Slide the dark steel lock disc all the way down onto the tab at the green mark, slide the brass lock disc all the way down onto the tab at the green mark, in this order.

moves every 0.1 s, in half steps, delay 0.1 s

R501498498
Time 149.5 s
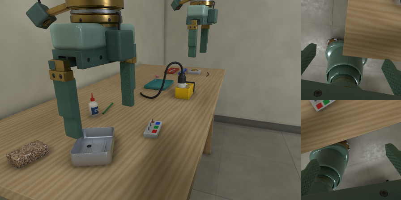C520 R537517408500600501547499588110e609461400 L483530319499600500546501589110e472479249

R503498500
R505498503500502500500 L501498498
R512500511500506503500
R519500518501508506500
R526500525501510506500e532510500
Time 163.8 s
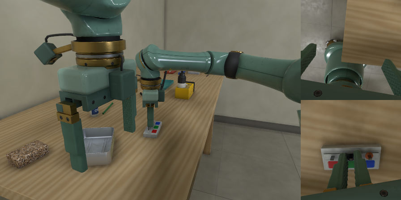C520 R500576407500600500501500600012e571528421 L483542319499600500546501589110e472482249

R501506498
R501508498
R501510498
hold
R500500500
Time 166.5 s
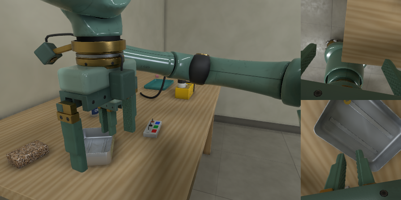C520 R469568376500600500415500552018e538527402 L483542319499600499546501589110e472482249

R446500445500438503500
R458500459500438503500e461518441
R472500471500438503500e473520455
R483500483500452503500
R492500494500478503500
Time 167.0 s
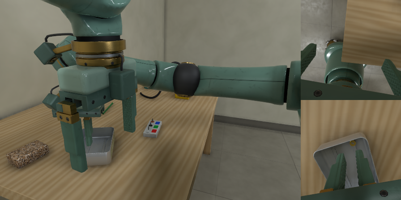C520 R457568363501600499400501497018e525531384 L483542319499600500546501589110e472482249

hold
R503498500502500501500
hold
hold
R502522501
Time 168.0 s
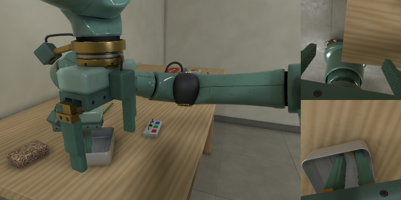C520 R457577363500600500400500492018e525537383 L483542319499600500546501589110e472482249

hold
hold
hold
R501502498
R501506498
R498508499
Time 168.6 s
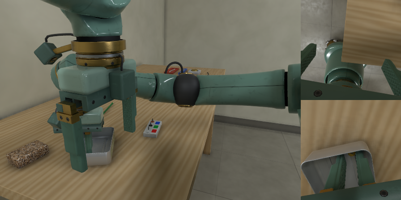C520 R457578363500600500400500492018e525538383 L483542319499600500546501589110e472482249

R498508499
R500508500
R500508500
R500506500
R501506498
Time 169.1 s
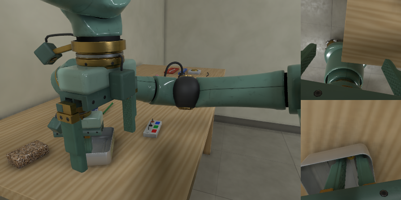C520 R457580363500600500400500492018e525539383 L483542319499600500546501589110e472482249

R501498498
hold
hold
hold
hold
hold
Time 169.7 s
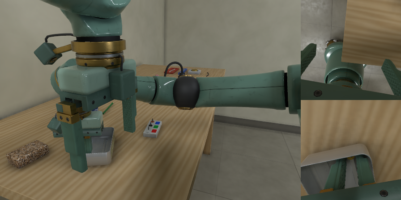C520 R457580363500600500400500492018e525539383 L483542319499600500546501589110e472482249

hold
R502498501500500500492
hold
R500498500500500500497
R501486498
R501470498500500500494
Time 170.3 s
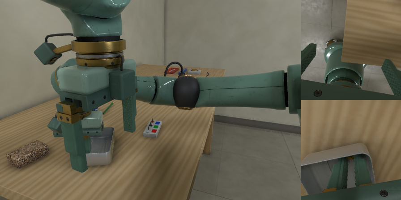C520 R457580363500600500400500492012e525539383 L483542319499600500546501589110e472482249

R503448500
R506436499
R503456500
hold
hold
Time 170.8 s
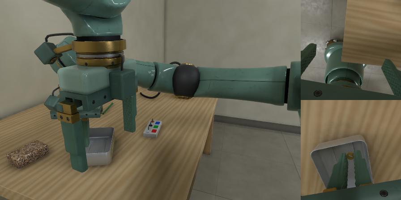C520 R457568363500600500400500492012e524532383 L483542319499600500546501589110e472482249

hold
R523498519500520500500
R546498539500538500500
R563498561498546499500
R573500570498546499500
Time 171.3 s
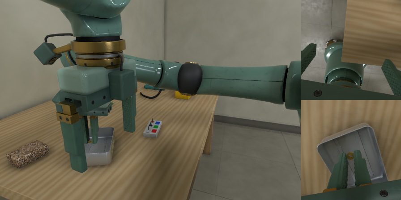C520 R463568369499600500401499510012e528532390 L483542319499600500546501589110e472482249

R580500575498546499500
R581500576500546497500
R581500576500548497500
R581498576500548497500
R578498574498546499500e585496547
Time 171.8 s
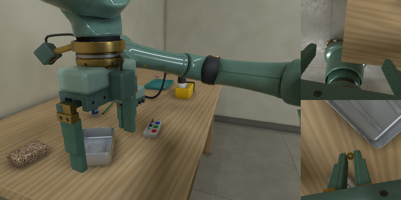C520 R484569390499600500415499552012e549530411 L483542319499600500546501589110e472482249

R575500571498546499500e580498539
R564502562500546497500e570496529
R552504548500546497500
R531512529500548500500
R515520513500544500500
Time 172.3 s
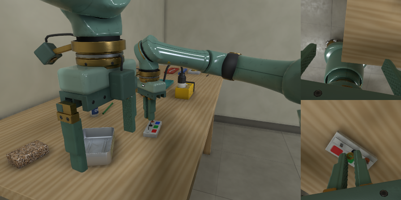C520 R500570406499600500449500586012e571529421 L483542319499600500546501589110e472482249

R505514503501526498500
R502504501
hold
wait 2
R500500500
R499504502499502502500
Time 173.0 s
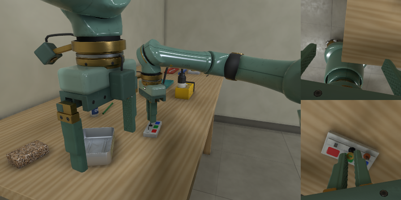C520 R501572407500600501459500591012e571529421 L483542320499600500546501589110e472482249

R499506504
R500506503500500500500
R500504500
R501504498
R501504498
